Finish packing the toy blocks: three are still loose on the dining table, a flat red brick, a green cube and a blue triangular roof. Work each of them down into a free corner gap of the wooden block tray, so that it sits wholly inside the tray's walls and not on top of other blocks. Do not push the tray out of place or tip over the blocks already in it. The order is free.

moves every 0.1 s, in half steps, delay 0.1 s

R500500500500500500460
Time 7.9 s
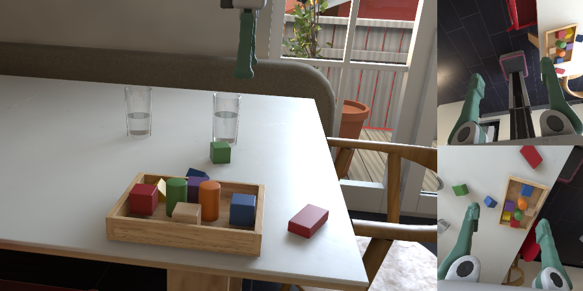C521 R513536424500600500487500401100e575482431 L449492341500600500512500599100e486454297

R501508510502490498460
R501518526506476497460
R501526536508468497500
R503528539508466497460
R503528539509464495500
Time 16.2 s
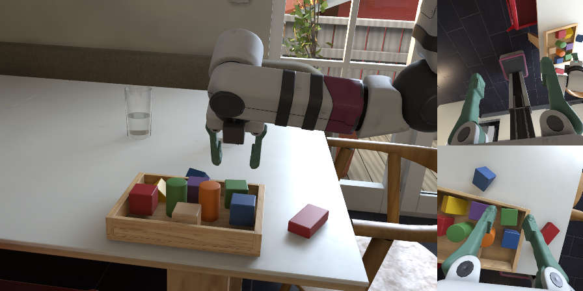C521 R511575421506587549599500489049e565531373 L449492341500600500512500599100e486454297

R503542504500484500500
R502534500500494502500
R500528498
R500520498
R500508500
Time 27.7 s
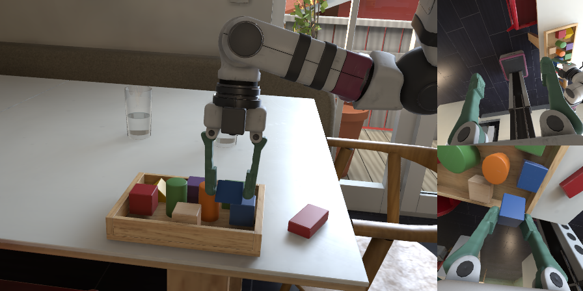C521 R508576392497598483599500488038e568528383 L449492341500600500513500599100e486454297

R498520502
R499540504498502498500
R499542504
R499534504
R501524506
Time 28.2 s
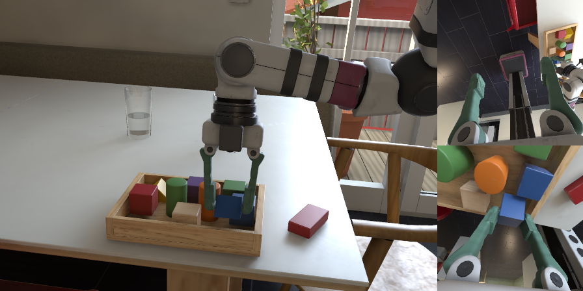C521 R508584393499598482599499487038e567529383 L449492342500600500513500599100e486454297

R501516510502500500500
R501512510508500499500
R501512506516500498500
R502514500523500497500
R500516498525500497500
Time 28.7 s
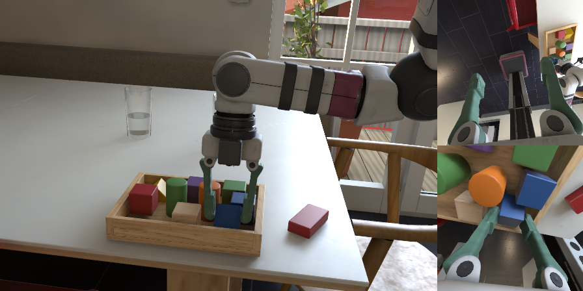C521 R508588395499599490599499487038e566529380 L449492342500600500512500599100e486454297

R499514496525500497500
R501514496525500497500
R500514498525500497500
R500512498523500497510
R500508498514500498506
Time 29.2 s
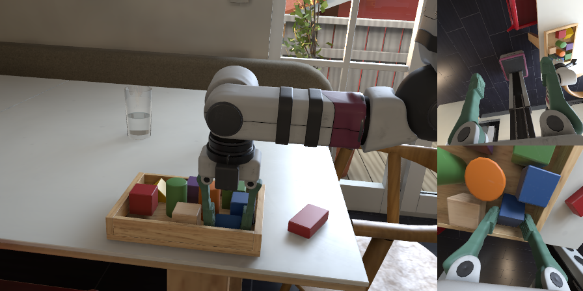C521 R508592395502599513599499487038e563531366 L449492341500600500512500599100e486454297

R500504498
hold
hold
hold
hold
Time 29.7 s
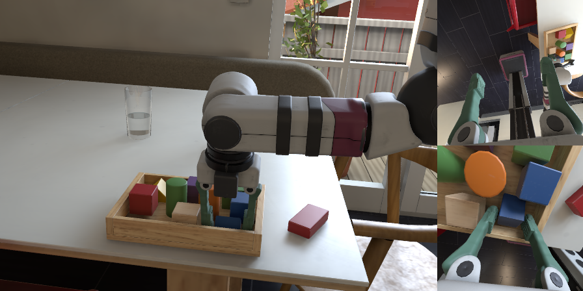C521 R508593394503599517599499487044e563531363 L449492342500600500513500599100e486454297

hold
R500462500
R506428499502500502500
R531430498502510500500
R559450499502522498513
R576470508506532499500
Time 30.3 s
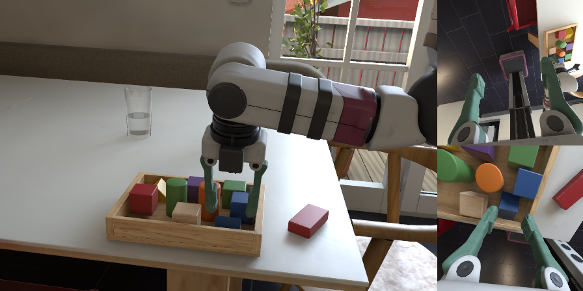C521 R511582394503598517599500484044e565531362 L449492341500600500512500599100e486454297

R583486517508536499500
R584500521506536499500
R578510522506534497500
R564526520507532495500
R546536516503528494500
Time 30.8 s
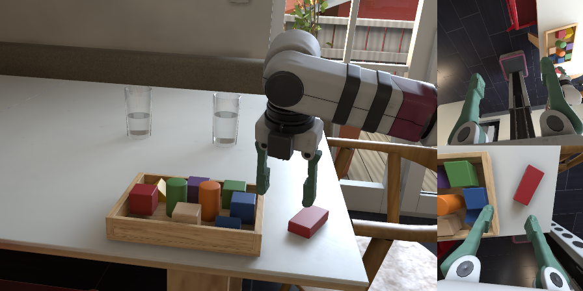C521 R532579398510597521589501454057e581530361 L449492341500600500513500599100e486454297

R525524509501518496500
R508508503
hold
hold
hold
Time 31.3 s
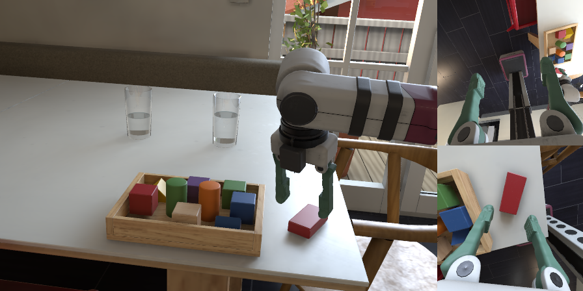C521 R538584401515597521582500442057e585529363 L449492341500600500512500599100e486454297

hold
R500516502
R499534504
R501538504
R503536504
R503530504
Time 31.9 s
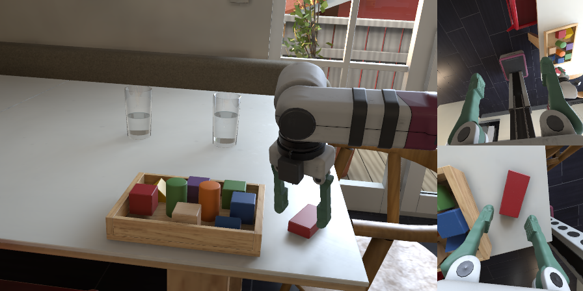C521 R538590401515597521582499442057e584529363 L449492341500600500512500599100e486454297

R502520502
R500510500
hold
hold
R500500500502500502472
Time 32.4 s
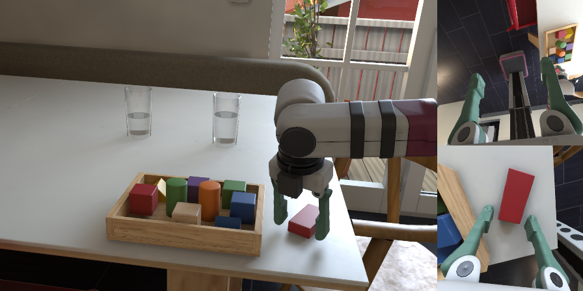C521 R539595402515597521582500442057e584529364 L449492341500600500513500599100e486454297

hold
R500500500500500500500
hold
hold
hold
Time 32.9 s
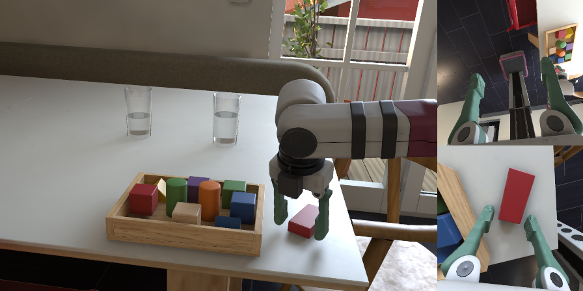C521 R539595402515597521582500442053e584529364 L449492341500600500513500599100e486454297

hold
hold
hold
hold
hold
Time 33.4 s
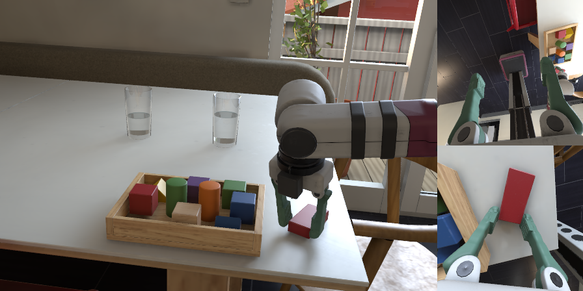C521 R539595402515597521582500442038e584529364 L449492341500600500513500599100e486454297

hold
R501474494500504500500
R497448490500510502500
R488440482499520504500
R475444477499530506500
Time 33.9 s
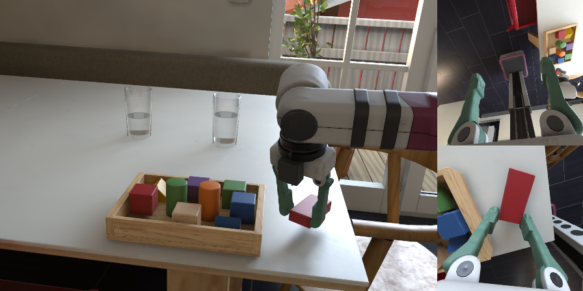C521 R538588400514597521578502438038e585529363 L449492341500600500512500599100e486454297

R459450475499534510500
R445458477498534512500
R436466478498534514500
R430470479498534514500
R426472478498532516500
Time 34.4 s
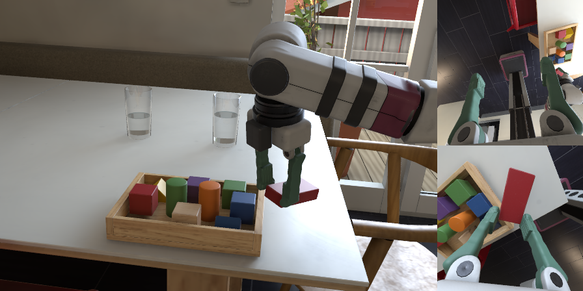C521 R524576394509598516555508417038e575531361 L449492341500600500512500599100e486454297

R424472478498532518500
R422474482498532518500
R419476484498530518500
R417480489498530518500
R414484495495530520500
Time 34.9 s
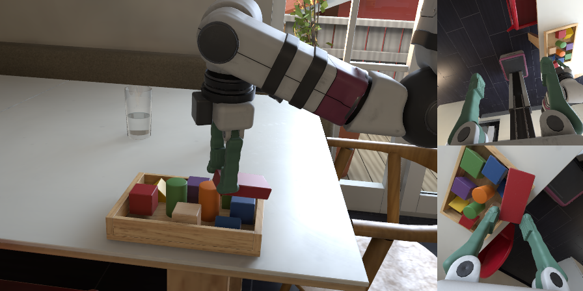C521 R503568389498599513525513404038e560531360 L449492341500600500512500599100e486454297

R410490507493528521500
R409498518491528521500
R409508531489526521500
R412514539487524523500
R426512541487520521500
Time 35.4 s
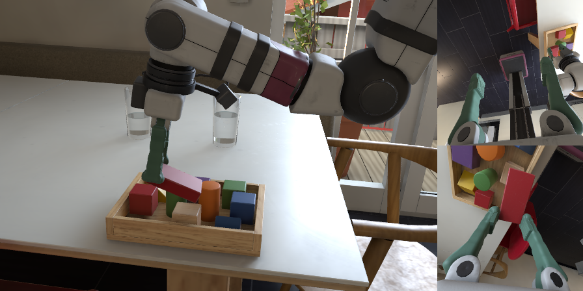C521 R478568393483598507497507400038e545528370 L449492341500600500513500599100e486454297

R445510537490514515500
R469506522495506509500
hold
hold
R502498500500500500500
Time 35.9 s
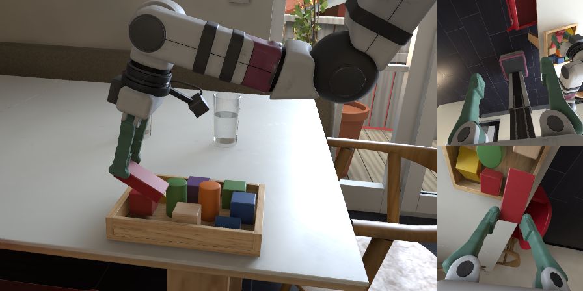C521 R468570400474597503488500401038e540525380 L449492342500600500513500599100e486454297

R502500500
R502504500
R502518500
R504534501
R506538499502502498500
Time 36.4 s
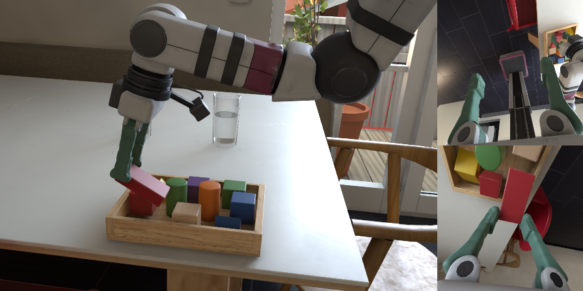C521 R468573400474597503488500401038e540525379 L449492341500600500512500599100e486454297

R508536499
R508532499500500500500
R508528499
R508520499
R508514499500500500510
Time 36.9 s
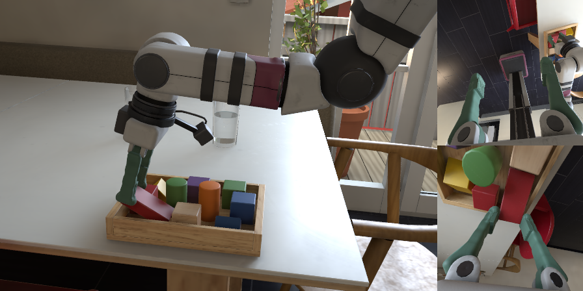C521 R470582399475597503487500401038e541526378 L449492341500600500512500599100e486454297

R506508499500500500506
hold
hold
hold
hold
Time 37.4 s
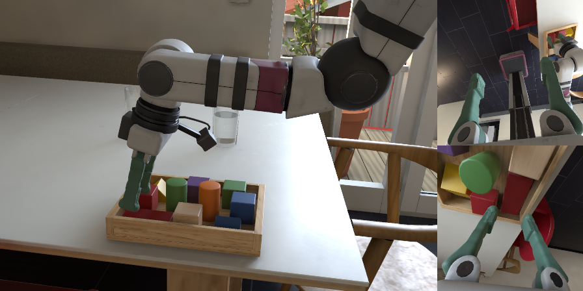C521 R471583399475597503487500401044e543526377 L449492341500600500513500599100e486454297

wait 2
R504476497
R511450493500500500513
R525430491
R538422487
R542418483500500500500
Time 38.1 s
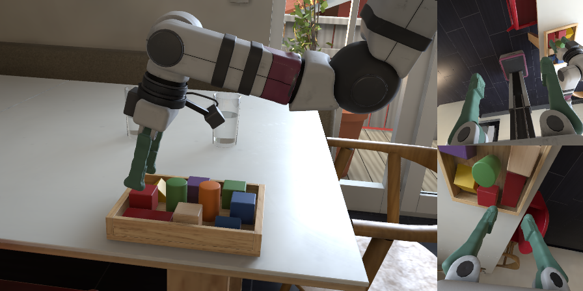C521 R475572398475597503487500401046e546527377 L449492341500600500513500599100e486454297

R542420483
R538430485
R532446488
R519470492
hold
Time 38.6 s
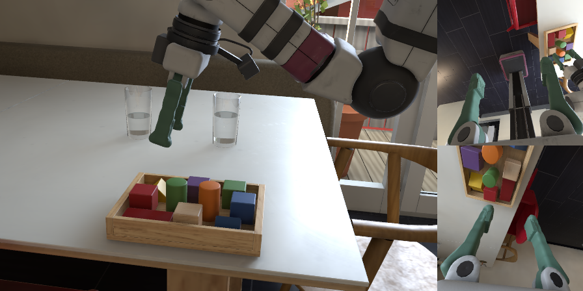C521 R485553394474596504487500401057e551528377 L449492341500600500513500599100e486454297

hold
hold
hold
hold
hold
